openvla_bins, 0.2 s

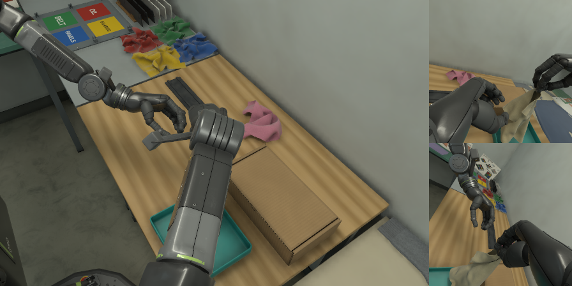R -31 -6 729, -3 48 87, -14 -87 48, 0, tips 15 52 120, 21 56 125, 3 57 125, -13 52 122, -28 54 110. L -105 -30 825, 53 84 -10, -82 47 -34, 23, tips 15 -31 123, 21 -67 125, 4 -70 125, -13 -69 122, -27 -72 109. Base. Camera 841, 0 -65 -76

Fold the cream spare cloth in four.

128 128 128 128 128 128 0 128 128 128 128 128 128 128 128 128 128 128 128 128 128 128 134 138 120 125 129 132 67 128 126 129 129 130 128 128 129 127 128 129 128 128 130 128 128 128 128
